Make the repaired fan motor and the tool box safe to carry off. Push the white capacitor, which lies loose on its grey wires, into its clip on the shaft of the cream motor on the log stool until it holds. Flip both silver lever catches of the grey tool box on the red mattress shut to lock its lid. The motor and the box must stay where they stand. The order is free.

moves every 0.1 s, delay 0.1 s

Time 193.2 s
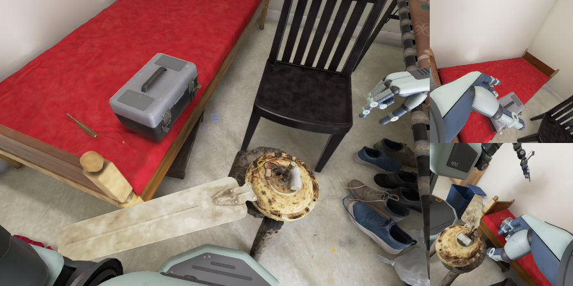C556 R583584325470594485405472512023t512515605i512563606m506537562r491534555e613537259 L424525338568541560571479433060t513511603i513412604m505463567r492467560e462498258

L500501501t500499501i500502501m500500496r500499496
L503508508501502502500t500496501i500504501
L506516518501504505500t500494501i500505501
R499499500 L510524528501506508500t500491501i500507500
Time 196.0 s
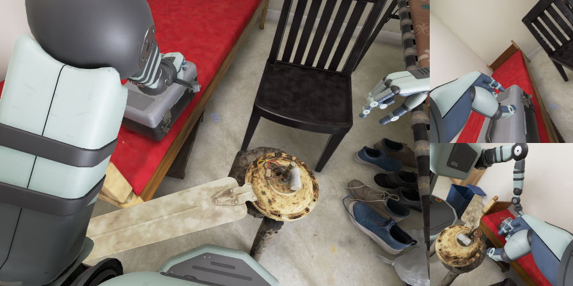C556 R583584325470594485405471512023t512515605i512563606m506537562r491534555e613536258 L477607384511591541495542409022t512485604i513437605m505463562r492466556e477522295

L513522493501505518500e506510506
L511521492500504518500e506510506
L509520491499504518500e505510506
L507518490499504518500e505510506
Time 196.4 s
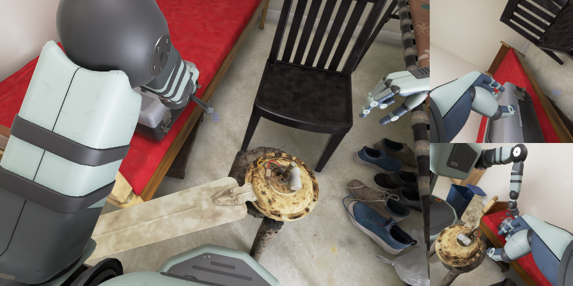C556 R583584325470594486405471512023t512515605i512563606m506537562r491534555e613537258 L482615382491591541479539410022t512485604i513437605m505463562r492466556e479526297

L504518489498504518500e504511506
L502517489498503518500e503511507
L500516488497502518500e503512507
L498515487496502518500e503512507
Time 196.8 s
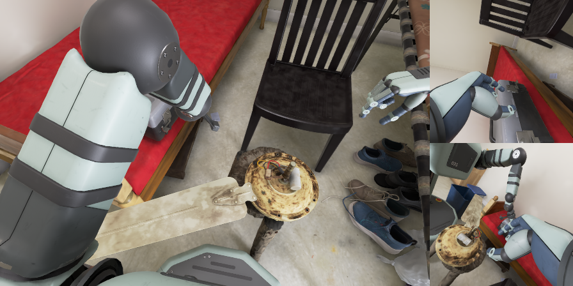C556 R583584325470594485405471512023t512515605i512563606m506537562r491534555e613537258 L484624377466585539463526411022t512485604i513437605m505463562r492466556e481530299

L496515486496501519500e503514508
L494513486496500519500e503515508
L493512485496500518500e505515506
L492510485496499516500e507515505
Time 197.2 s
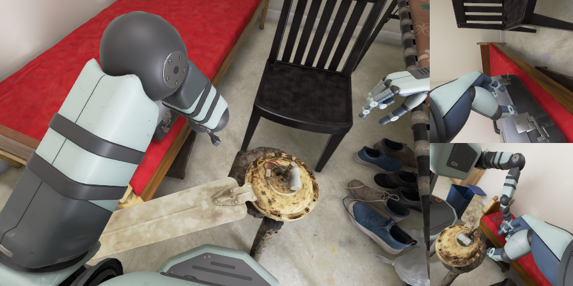C556 R583584325470594485405471512023t512515605i512563606m506537562r491534555e613536258 L481630370443575534457509410022t512485604i513437605m505463562r492466556e482535302

L493507488497499513500e506513504
L495504492498499510500e505511503
L497502495
L499501498500500502500
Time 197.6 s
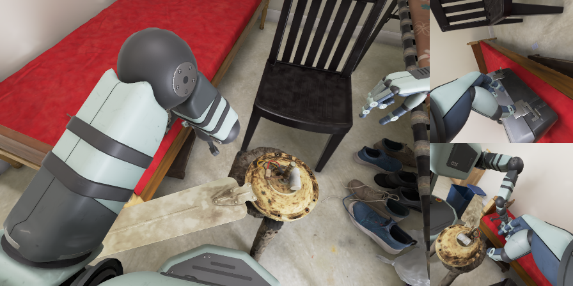C556 R583584325470594485405471512023t512515605i512563606m506537562r491534555e612537258 L479633366430565530458497409022t512485604i513437605m505463562r492466556e484540304

L499500499
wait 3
L499499499
hold
hold
L499500500
R499503499e500506501 L499504500e499505501
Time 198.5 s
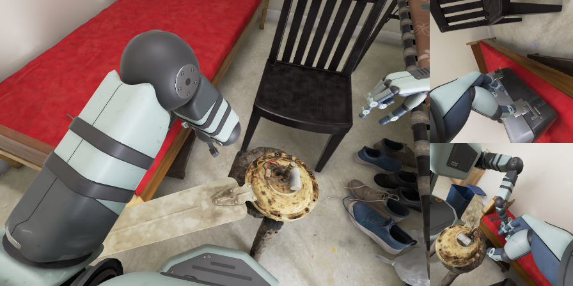C556 R583584325470594485405471512023t512515605i512563606m506537562r491534555e612537258 L478633366429564531458496409022t512485604i513437605m505463562r492466556e485541304

R499511499e500513501 L499511499e499513501
R499519499e500520501 L499519499e500520501
R499524499e500523502 L499524500e501525502
R499523499e500523502 L500524500e501525502
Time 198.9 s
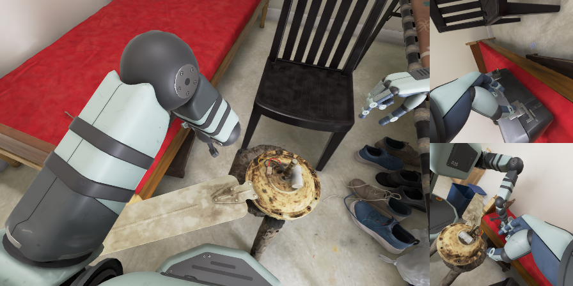C556 R583584325470594486405471512023t512515605i512563606m506537562r491534555e613537258 L478634366429564530458496409022t512485604i513437605m505463562r492466556e485541304

R499521499e500522502 L500521499e500523501
R499520499e500522502 L499520499e500522500
R499516499e500521501 L499517499e499519499
R499510499e500517501 L500510499e499513499
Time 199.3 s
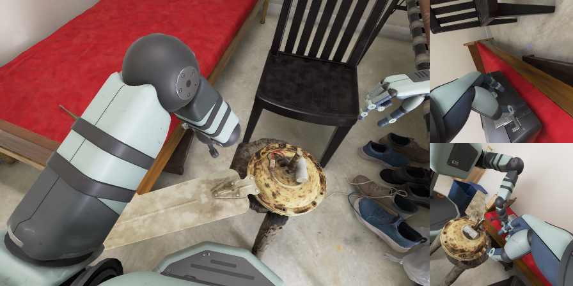C556 R583585324470594486405471512023t512515605i512563606m506537562r491534555e613538258 L478635366429564531458496409022t512485604i513437605m505463562r492466556e485543304

R499502499 L499502500e499505499
L499499500
hold
hold
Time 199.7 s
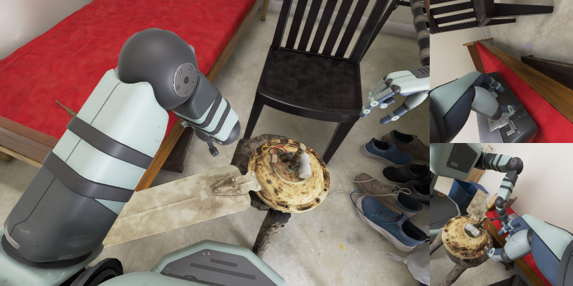C556 R583583324470594486405471512023t512515605i512563606m506537562r491534555e613536258 L478633366429564531458496409022t512485604i513437605m505463562r492466556e485540304

hold
L490502504501500502500e493506507
L481505509502500504500e486512514
L476507512503500505500e481516517
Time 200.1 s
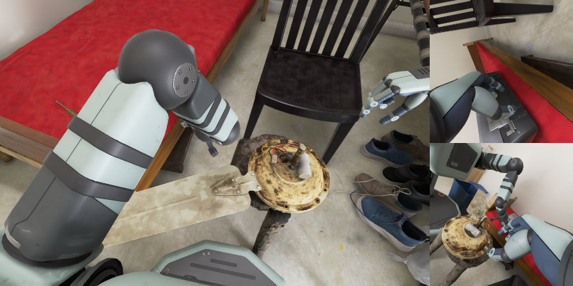C556 R583584324470594485405471512023t512515605i512563606m506537562r491534555e612536258 L478633366429564531458496410022t512485604i513437605m505463562r492466556e484541305

L475507512503500505500e484516514
L476505510502500505500e489512509
L479501509502500503500
L484495506
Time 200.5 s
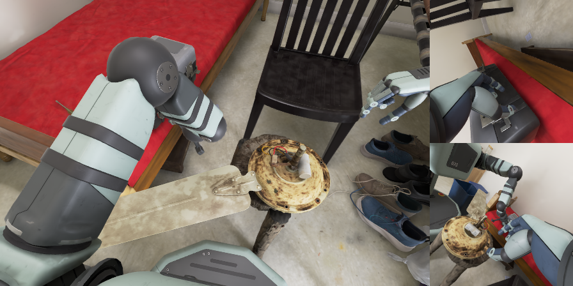C556 R583584324470594485405471512023t512515605i512563606m506537562r491534555e613536258 L466636371424556533458496409022t512485604i513437605m505463562r492466556e477547310

L489490502
L493485499500499501500
L495483498499497501500
L498482501498495501500
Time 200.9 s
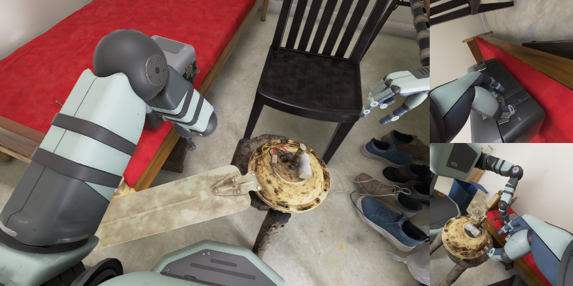C556 R583583324470594485405471512023t512515605i512563606m506537562r491534555e613536258 L461633373423555533459496409023t514485604i513437605m505463562r492466556e474544310

L499483503496492502500
L500484504496492502500t498500501
L501486503497493501500
L500488503498493501500
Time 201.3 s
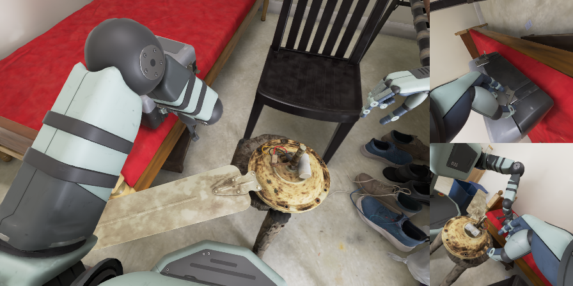C556 R583584324470594485405471512023t512515605i512563606m506537562r491534555e613536258 L461625373419554522468491406023t513486604i513436605m505463562r492466556e474540308

L500490503498494501500t499498500
L500494501498497501500
hold
hold
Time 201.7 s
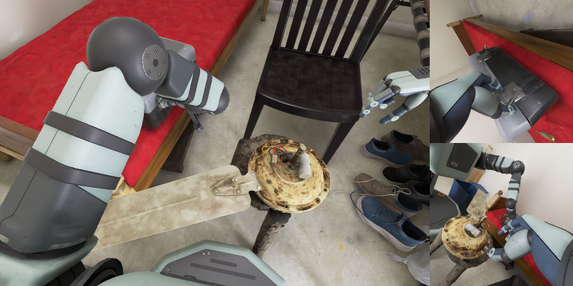C556 R583584324470594485405471512023t512515605i512563606m506537562r491534555e613536258 L461621374417553514476488404023t512486605i513436605m505463562r492466556e475539308

Lt499499499
L500499499
L501498499t500499499
L501497500
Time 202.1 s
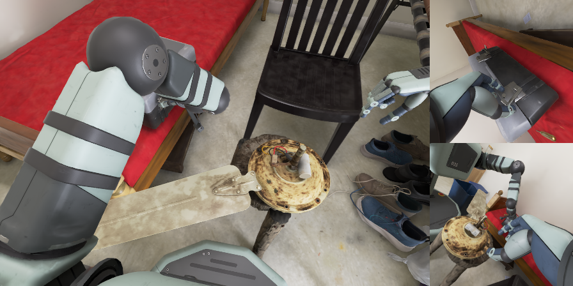C556 R583584324470594485405471512023t512515605i512563606m506537562r491534555e613536258 L461621374417553514476488404022t512485604i513436605m505463562r492466556e475539308

hold
hold
Li500502500
Lt501500500i500505500
hold
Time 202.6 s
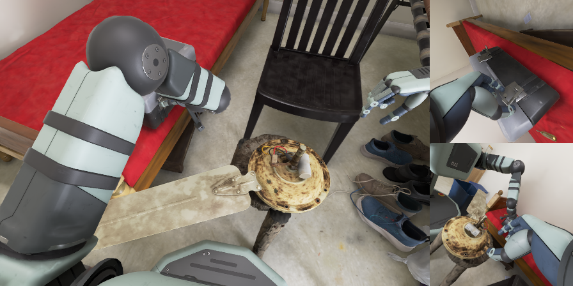C556 R583584324470594485405471512023t512515605i512563606m506537562r491534555e613536258 L461620374417553514476488404022t512485604i513436605m505463562r492466556e475539307

Li500505500
Li500505500
Li500505500
Li500505500
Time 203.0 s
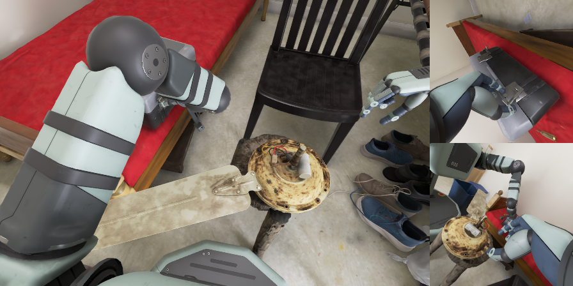C556 R583584324470594485405471512023t512515605i512563606m506537562r491534555e613536258 L461620374417553514476488404020t513485604i513442605m505463562r492466556e475539307

Li500505500
Li501505500
Lt500493499i501507498
Lt502478495i504521491m500500498r500500498
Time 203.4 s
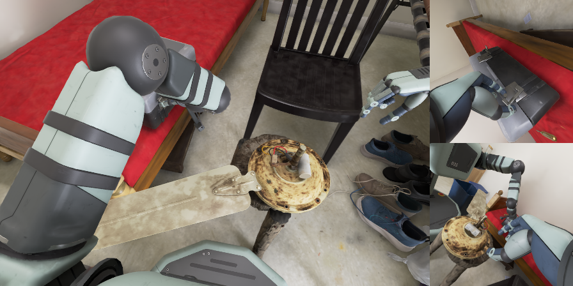C556 R583584324470594485405471512023t512515605i512563606m506537562r491534555e613536258 L461620374417553514476488404018t513485604i513446606m505463562r492466556e475539307

Lt503465488i506532482m500500497
Lt504465485i507535477r500500497
Lt505467485i504534478m500500497
Lt504471485i504522485m500500497r500500498
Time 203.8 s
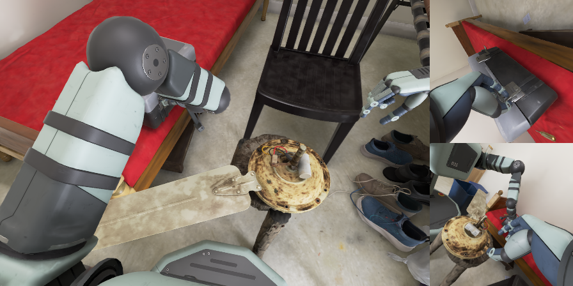C556 R583584324470594485405471512023t512515605i512563606m506537562r491534555e613536258 L461621374417553514476487404000t513472602i516462600m505463560r492466554e475539307

Lr500500498
Lt504469484i505523485m500500497r500500498
Li505523483r500500498
hold
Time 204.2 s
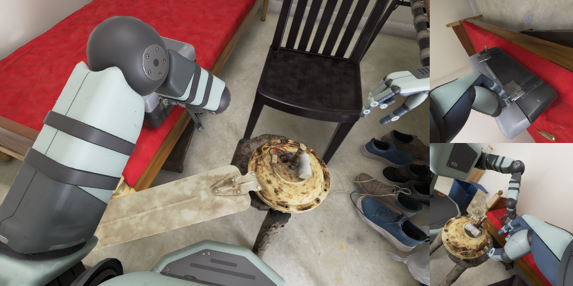C556 R583584324470594485405471512023t512515605i512563606m506537562r491534555e613536258 L461621374417553514476488404000t513472603i515463601m505463557r492466551e476539307

L499499500t503468483i505524482m500500498r500500498
L500499501
hold
Lt503468482i505523482m500499499r500499498
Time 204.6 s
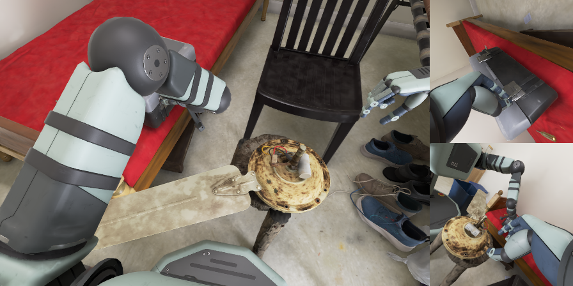C556 R583584324470594485405471512023t512515605i512563606m506537562r491534555e613536258 L461621375417553514476488404000t513473603i516464601m505463554r492466548e476539308

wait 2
L500499500t501482493i502513492r500500501
L501499500t501500500i500501500m500501500r500501501
L504499499t500501500i500499500
L506500497
L508500495t500499499i500499499
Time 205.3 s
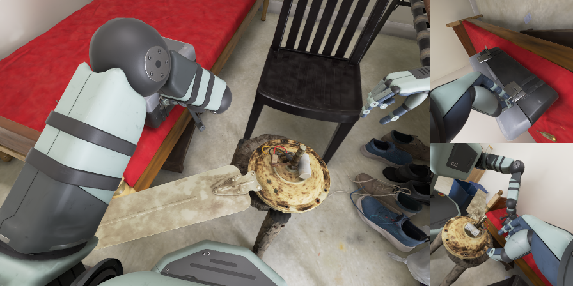C556 R583584324470594485405472512023t512515605i512563606m506537562r491534555e613536258 L462621375416553514476488404000t513476604i515463602m505463553r492466548e476539307

L509500495i500499500
Lt500502499i499496500
L501500499499500499500t499503501i498490503m500499503r500500503
Lt500506501i498484503m500500504r500501505
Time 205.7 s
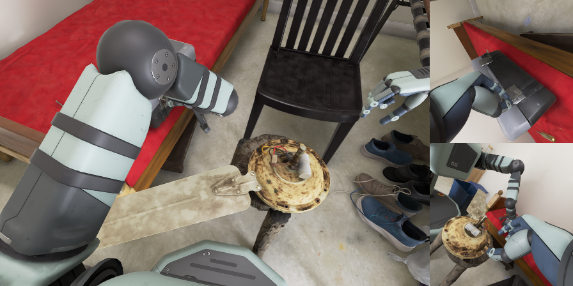C556 R583584324470594485405471512023t512515605i512563606m506537562r491534555e613536258 L465621373417553514476488404000t513475603i515462601m505463553r492466548e478539307

L499499500499501499500t499502501i498488503m500500507
L499499500499501499500t500504501i499489502r500500504
Lt500506501i499490501m500500504r500499503
L499500500499500499500t500506501i500490501
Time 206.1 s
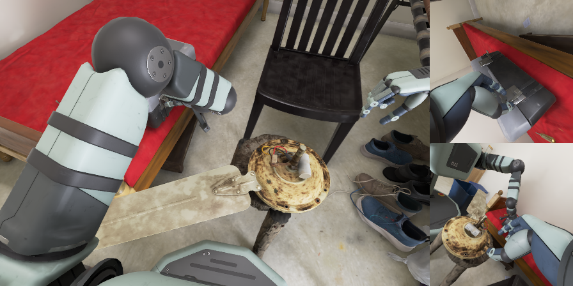C556 R583584324470594485405471512023t512515605i512563606m506537562r491534555e613536258 L465621373417555514475487404011t513479604i513448604m505463559r492467553e477539307

L499500500499501499500t500504500i500493500m500500502
L497499501i500496500
L494499502
L493499502
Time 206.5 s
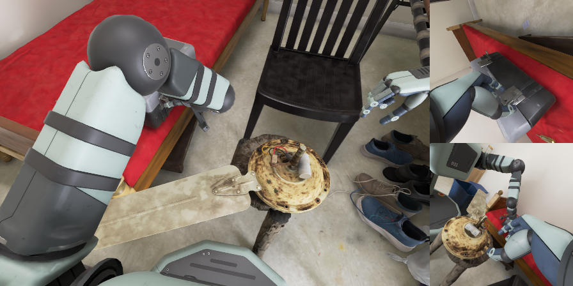C556 R583584324470594485405471512023t512515605i512563606m506537562r491534555e613536258 L465621374418556514474486405022t513485605i513437605m505463562r492466555e476538307

L493499502
L493499502
L493500502
hold
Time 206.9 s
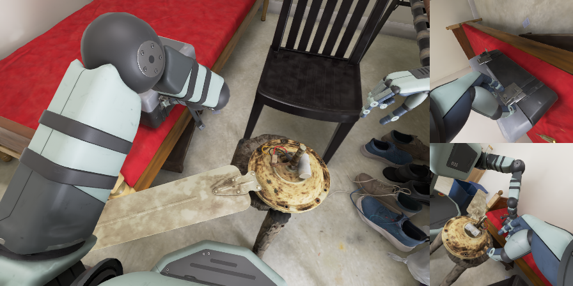C556 R583584324470594485405471512023t512515605i512563606m506537562r491534555e613536258 L462621375418556514474486405022t513485604i513436605m505463562r492466555e474538307

hold
hold
L498498500t500496500i500504500
L497498501t500494500i500505500
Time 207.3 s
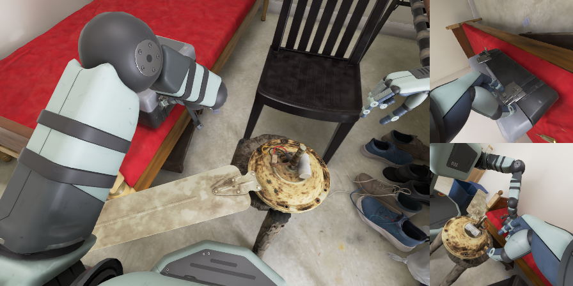C556 R583584324470594485405471512023t512515605i512563606m506537562r491534555e613536258 L461621375418556514474486405022t513485604i513436605m505463562r492466555e474538308

L497498501i500505500
Lt500496500i500505500
Lt500496500i500505500
L499499500i500505500
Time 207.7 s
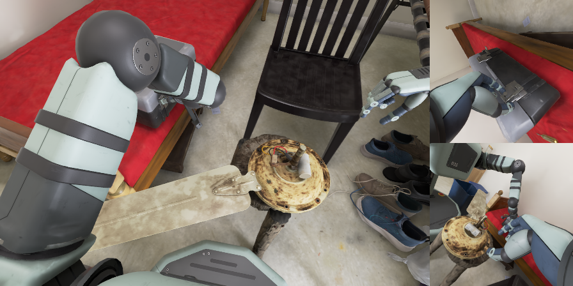C556 R583584324470594485405471512023t512515605i512563606m506537562r491534555e613536258 L460620376418556514474486405014t513479604i513442605m506463562r492466555e473537308

Lt500499500i500505500
L499500501t500501500i500505500
L500500501t500499500i500501500
Lt501483495i502514495m500500499r500500499
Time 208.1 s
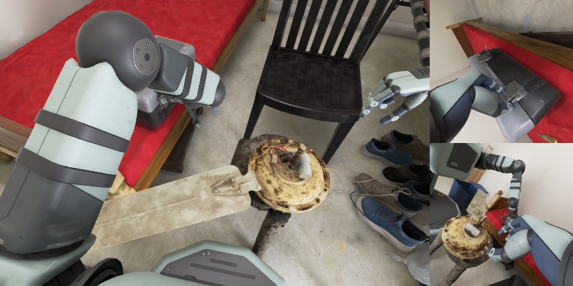C556 R583584324470594485405471512023t512515605i512563606m506537562r491534555e613536258 L460620376418556514474486405012t513479605i513447606m506463562r492466555e473537308

L499500500t503468487i505526487m500500497r500500497
Lt505460479i507534479
Li507532480m500500497
Lt506464481i507532479m500500497r500500498
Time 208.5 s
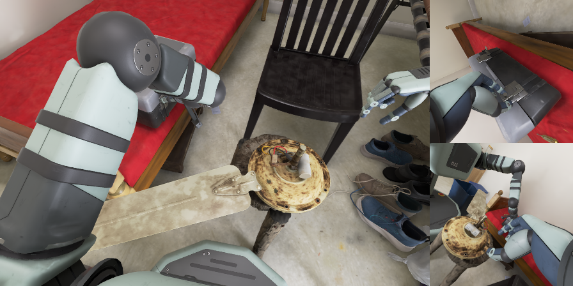C556 R583584324470594485405471512023t512515605i512563606m506537562r491534555e613536258 L460620376418556514474486405004t512474603i514451604m506463560r492466553e473538308

Lr500500498
Lm500500497r500500498
Lt505472488i505526486
Lt501490497i501509497m500500501r500500501
L501499499t500500499i500499500
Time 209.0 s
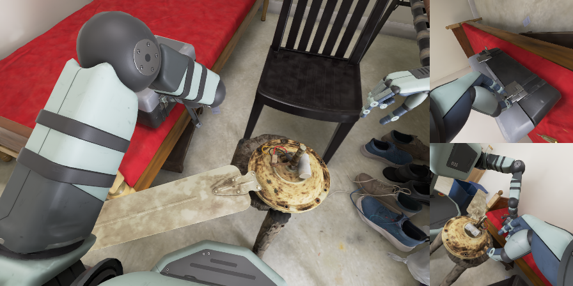C556 R583584324470594485405471512023t512515605i512563606m506537562r491534555e613536258 L460620376418556514474486405005t512474604i514451604m506463556r492466550e473538308

Lt500501500
L503499498
L511499495t501500500i500500499
L518498495t501502500i500498500
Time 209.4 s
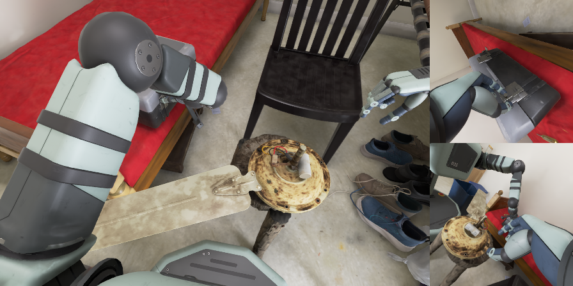C556 R583584324470594485405472512023t512515605i512563606m506537562r491534555e613536258 L462620376418556514474486404009t511477604i514448605m506463558r492466552e474538308

L522500505502502499500t501506500i500493500m500500501r500500501
L523502518504506498500t501509500i499489501m500500502r500500502
L524504531506509498500t500507501r500500503
L525505540508510497500i499494500m500500503e506527509
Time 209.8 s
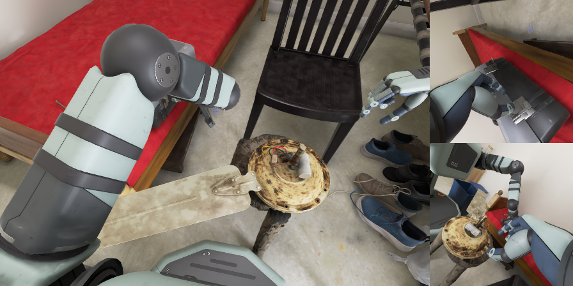C556 R583584324470594485405471512023t512515605i512563606m506537562r491534555e613536258 L472621381420556521468490406019t512483604i513440605m506463559r492466553e479541307

L526506543508510497500t500501500r500500502e500533512
L524505544508510497500e502537511
L523505543508510497500e505539507
L523505540508510498500
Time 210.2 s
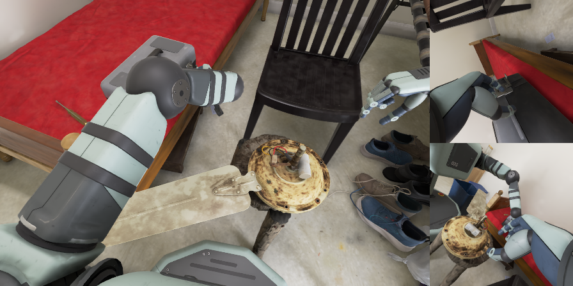C556 R583584324470594486405472512023t512515605i512563606m506537562r491534555e613536258 L483623401427556539454502411023t512485604i512436605m506463562r492466555e481554311

L518504531506508498500
L513503522504507498500
L506501511503504499500m500500501
hold
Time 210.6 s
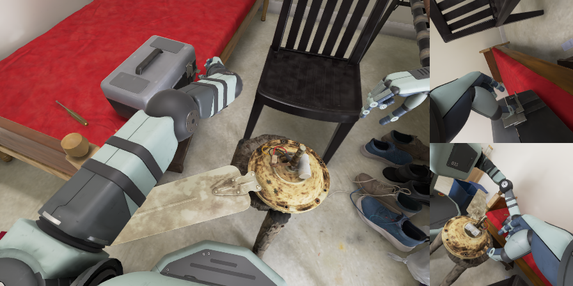C556 R583584324470594485405471512023t512515605i512563606m506537562r491534555e613536258 L491625414433554551445510417023t512485604i512436605m506463562r492466555e483570312

hold
hold
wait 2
L498498499
hold
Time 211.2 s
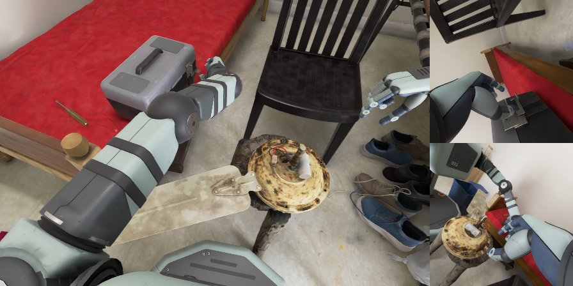C556 R583584324470594485405471512023t512515605i512563606m506537562r491534555e613536258 L491626414433554552445511417023t512485604i512436605m506463563r492466555e483571312

hold
hold
L498510498
L496521498
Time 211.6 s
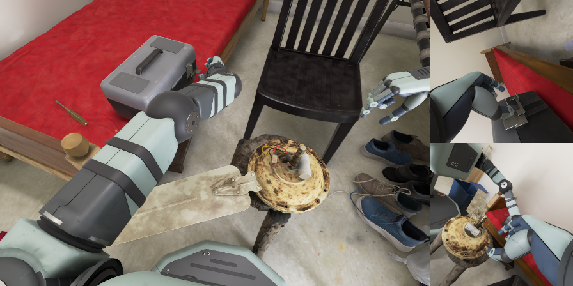C556 R583584324470594485405471512023t512515605i512563606m506537562r491534555e613536258 L491625414433554552445511417023t512485604i512436605m506463563r492466555e483571312

L491523501
L484518505
L480512506
L481505506
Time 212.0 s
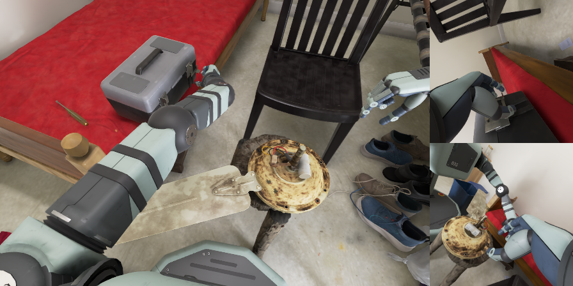C556 R583584324470594485405471512023t512515605i512563606m506537562r491534555e613536258 L486635415433554551445510417023t512485604i512436605m506463563r492466555e481580312

L487495506
L494488505
L498483503
L498481501
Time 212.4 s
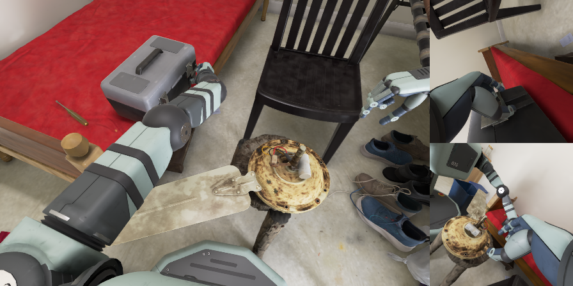C556 R583584324470594485405471512023t512515605i512563606m506537562r491534555e613536258 L482633418433554552444510417023t512485604i513436605m506463563r492466555e478580313

L498482498500499500500i500500501
L498482497500498500500
L498483497501498499500
L497487497
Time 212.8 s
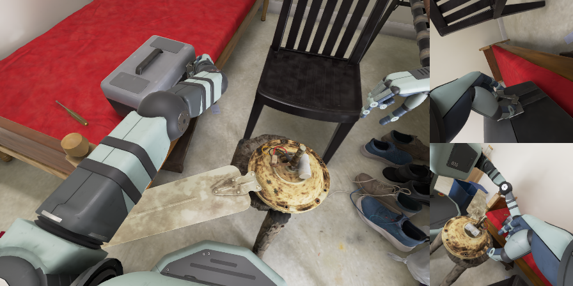C556 R583584324470594485405471512023t512515605i512563606m506537562r491534555e613536258 L482626418432554551446510417024t513486604i513436606m506463563r492466555e478573314

L496488498500499500500
L496489499500499500500i500501499
L498493499
hold
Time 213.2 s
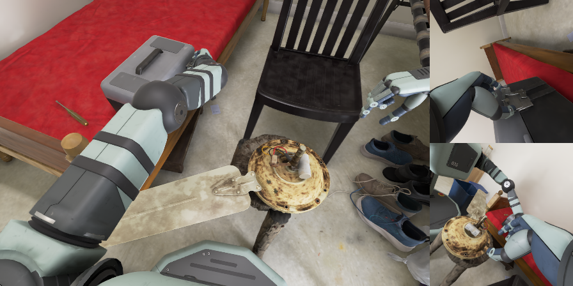C556 R583584324470594485405471512023t512515605i512563606m506537562r491534555e613536258 L481621418432554550447511416023t512486604i513436606m506463563r492466555e478567314

L499499498
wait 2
Li499501500
Lt500497500i500499500
L499499500t500496500
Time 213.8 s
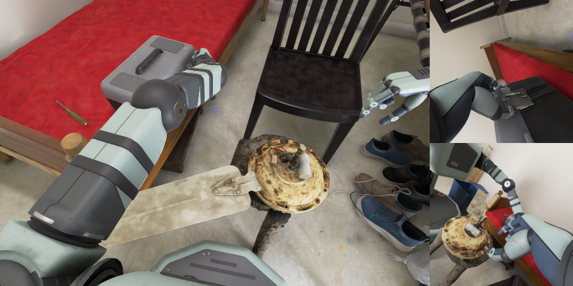C556 R583584324470594485405471512023t512515605i512563606m506537562r491534555e613536258 L480621418432554550447511416023t512486604i512436605m506463563r492466555e478566314

L498499500t500496500
L498500499t500496500
hold
Lt500497500
Lt500497500
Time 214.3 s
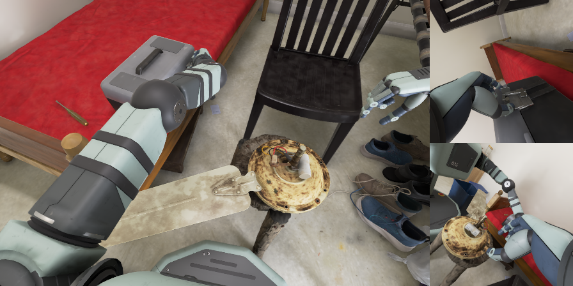C556 R583584324470594485405471512023t512515605i512563606m506537562r491534555e613536258 L480621418432554550447511416019t513481604i513435605m506463563r492466555e477567314

hold
L498500498t500497500
L498500497
Lt500497500
hold
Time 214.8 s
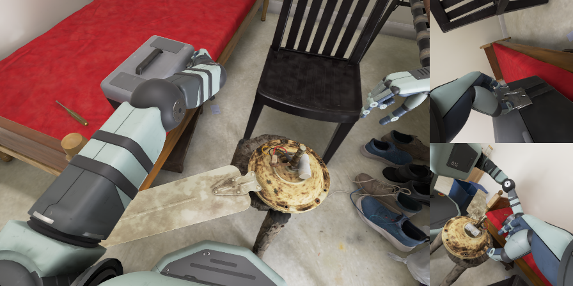C556 R583584324470594485405471512023t512515605i512563606m506537562r491534555e613536258 L480621418432554550447511416015t513477604i513435605m506463563r492466555e477566314

Lt500497500
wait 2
Lt500498500
Lt500497500
L499499498t500498499i500504500
L498499496t501488496i501515498m500500498r500500498
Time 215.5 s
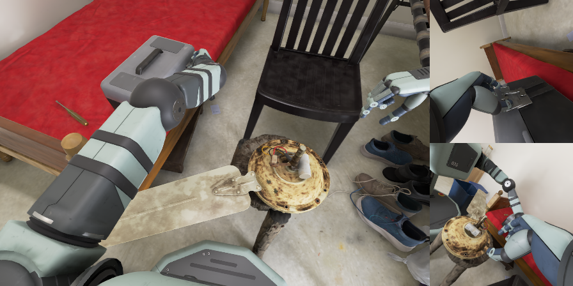C556 R583584324470594485405471512023t512515605i512563606m506537562r491534555e613536258 L480621418432554550447511416012t513474604i513434605m506463563r492466555e477566314

L498499495t502484494i502520496m500500497
L498499495t501486495i502516496r500500497
L498499496t501485494i502518495m500500497
Lt502482493i503522493m500500497r500500498
